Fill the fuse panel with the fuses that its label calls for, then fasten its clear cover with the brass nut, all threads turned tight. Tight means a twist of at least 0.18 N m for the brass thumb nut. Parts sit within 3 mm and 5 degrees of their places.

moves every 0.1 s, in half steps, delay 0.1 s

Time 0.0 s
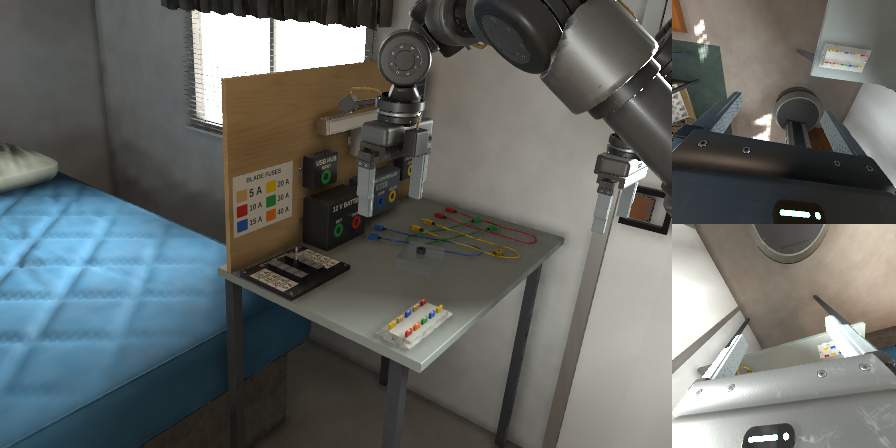C522 R629595495500600500430500428110e670512539 L523576456500600500570500572110e548501398

hold
L500498500
L500496500
Re496498502 L500492500e500492500
Re493494503 L500486500e499486498
R502502499e491494504 L500482500e497482499
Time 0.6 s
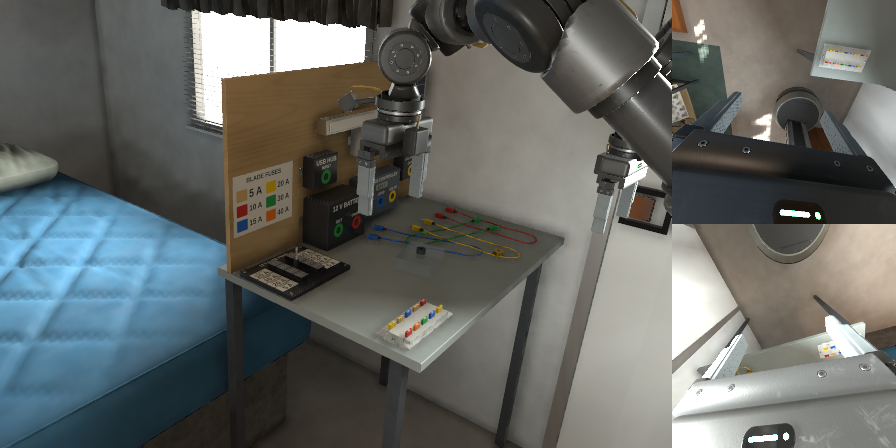C522 R629595495500600500430500428110e670512540 L523575456500600500570500572110e548500398

Re489494505 L502480499e499480498
Re489492505 L500476500e500474500
Re487490506 L500472500e500472500
R500500500e486492507 L500468500e500468500
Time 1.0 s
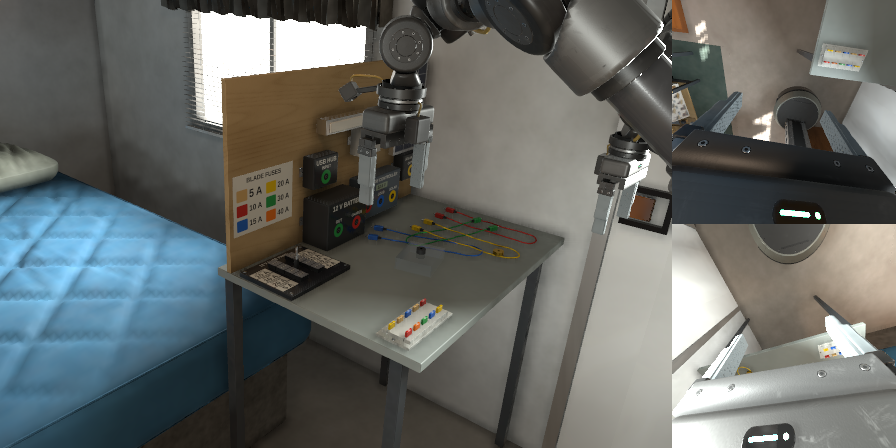C522 R629595495500600500430500428110e668510541 L523570456500600500570500572110e548495398

Re483490506 L500466500e500466500
Re483490506 L500464500e500462500
Re483490506 L500460500e499460498
Re483490506 L502458499e499458498
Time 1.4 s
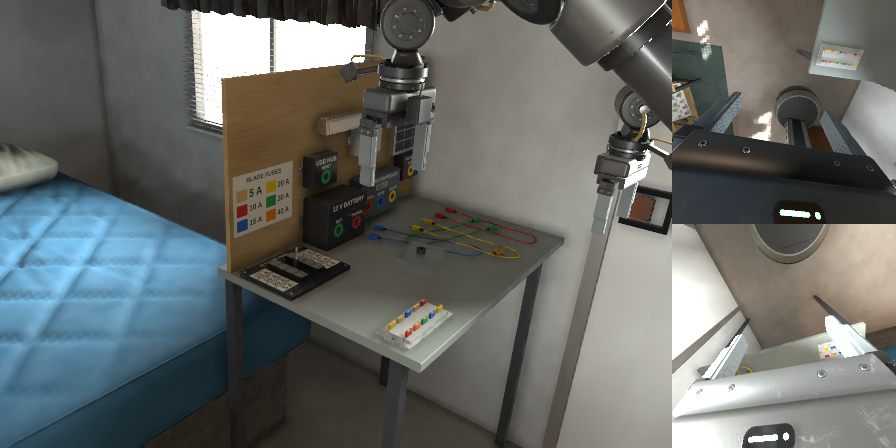C522 R629595495500600500430500428110e663508542 L523562456500600500570500572110e548486398

Re483490506 L502458499e500458500
Re482492504 L500456500e500458500
Re482492504 L500454500e501456502
Re485492505 L500454500e501456502
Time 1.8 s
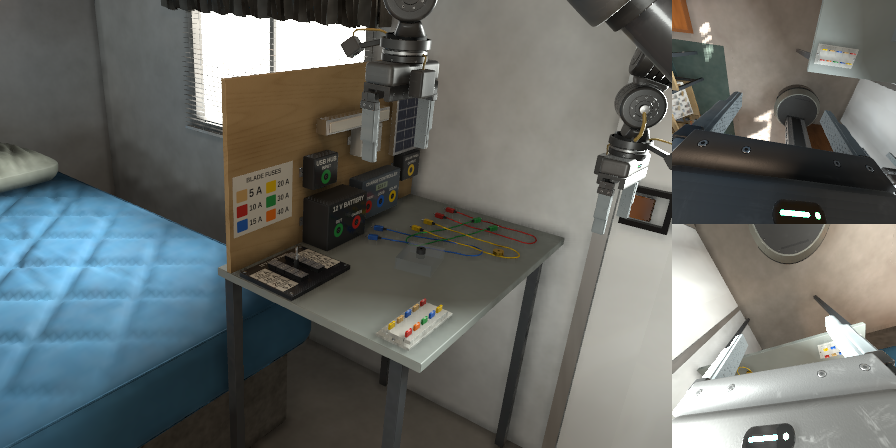C522 R629595495500600500430500428110e661506543 L523554456500600500570500572110e548479398

Re485492505 L500452500e503456501
Re486492502 L500452500e503456501
Re486494502 L502454499e503456501
Re486494502 L502456499e502458499
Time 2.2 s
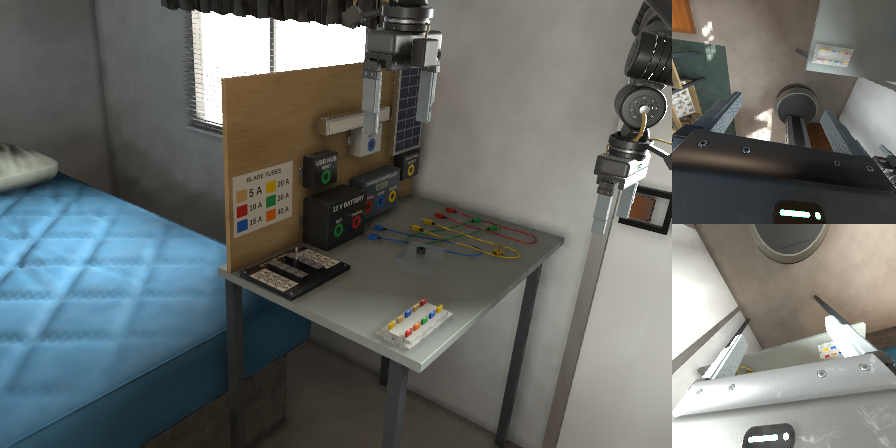C522 R629595495500600500430500428110e657504544 L523544456500600500570500572110e549470398

Re488494503 L500458500e500458500
Re488494503 L500460500e498460501
Re490494503 L500462500e497460499
Re490494503 L500464500e497460499
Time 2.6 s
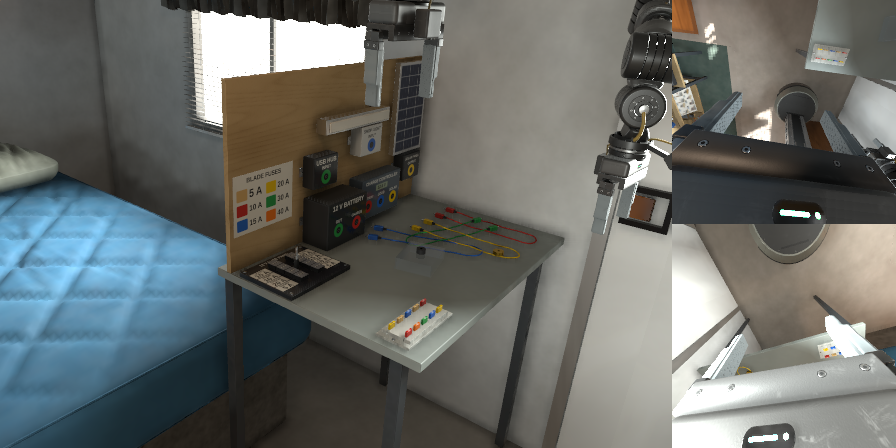C522 R629595495500600500430500428110e655503545 L523535456500600500570500572110e549461398

Re492494502 L500468500e495462498
Re494496501 L502470499e497466499
Re496496500 L500472500e499472498
Re496496500 L500476500e500476500
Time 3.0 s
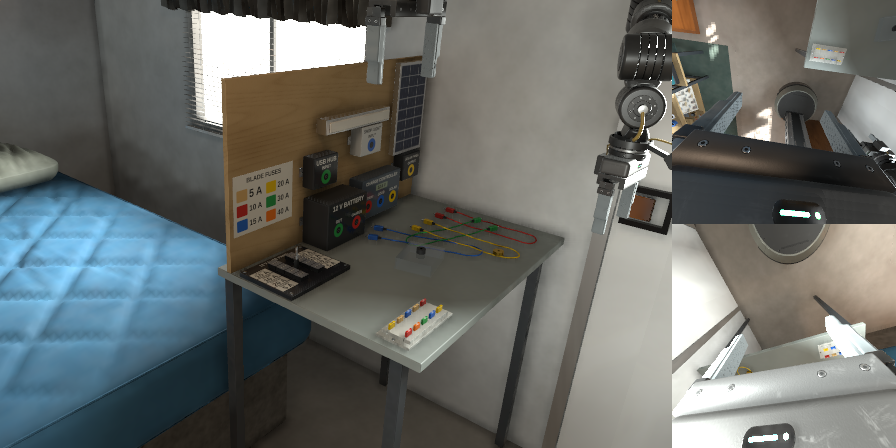C522 R629595495500600500430500428110e653502545 L523528456500600500570500572110e548453398

Re497496499 L500480500e500480500
R500498500 L500484500e500484500
L500488500e500488500
L500492500
